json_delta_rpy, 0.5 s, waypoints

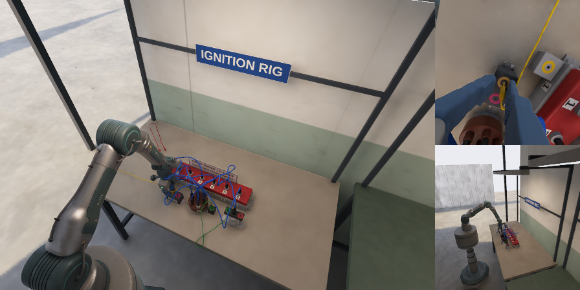R 576 -151 61, 6 -7 -100, 98 -18 7, 24. Base. Camera -141 -449 1179, 70 5 -71, 9 -100 2

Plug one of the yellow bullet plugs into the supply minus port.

{"arm": {"position": {"x": -0.9, "y": -0.1, "z": -2.6}, "rotation": {"roll": 0.2, "pitch": 0.1, "yaw": 0.0}, "grip": 0.10}, "base": {"forward": 0.0, "left": 0.1, "turn_left": 0.0}}
